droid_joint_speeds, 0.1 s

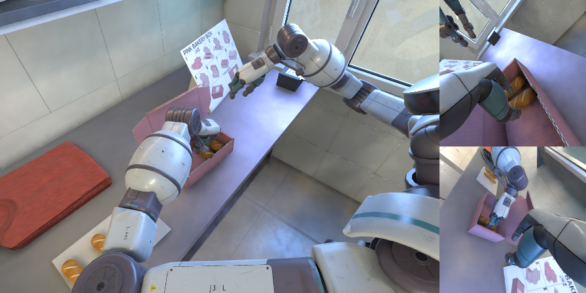R joints 92 43 -38 117 74 -76 -23, 726 -101 202, 37 3 -93, 25 96 13, 22, tips 22 29 153, 23 87 155, 8 54 93. L joints 106 49 -74 109 86 -56 -34, 724 80 43, 23 1 -97, -7 100 0, 26, tips 21 -24 153, 22 -87 154, 9 -55 81. Torso joints 290. Camera 237 505 738, 47 -49 -73, -69 -72 4

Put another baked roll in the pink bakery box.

[0.00, 0.00, 0.00, 0.00, 0.00, 0.00, 0.00, 0.82, 0.000, 0.000, 0.000, 0.000, 0.000, 0.000, 0.000, 0.000, 0.000, 0.24, 0.04, 0.09, 0.03, 0.22, -0.20, 0.04, 0.70, 0.000, 0.000, 0.000, 0.000, 0.000, 0.000, 0.000, 0.004, 0.024, 0.000]
